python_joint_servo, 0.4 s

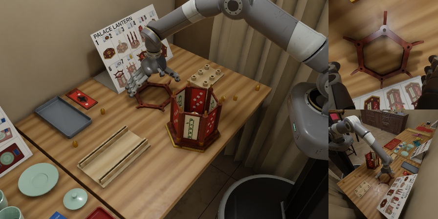R joints 24 62 0 69 -16 58 -69, 687 -274 59, 0 0 -100, 86 51 0, 152, tips 0 -119 156, 30 119 160, 0 118 160, -30 118 160. Torso joints 806. Base. Camera 488 805 969, 10 -71 -69, -99 -15 2
arm.servo_j([0.416, 1.077, 0.006, 1.199, -0.278, 1.012, -1.208])
arm.gripper.move(0.152)
arm.move_thumb(0.000, -0.119, 0.156)
arm.move_index(0.030, 0.119, 0.160)
arm.move_middle(0.000, 0.118, 0.160)
arm.move_ring(-0.030, 0.118, 0.160)
torso.move(0.806)
base.move(0.000, 0.000, 0.000)

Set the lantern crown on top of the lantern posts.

arm.servo_j([0.419, 1.127, 0.009, 1.180, -0.270, 0.973, -1.196])
arm.move_thumb(0.000, -0.107, 0.167)
arm.move_index(0.030, 0.105, 0.169)
arm.move_middle(0.000, 0.105, 0.169)
arm.move_ring(-0.030, 0.105, 0.169)
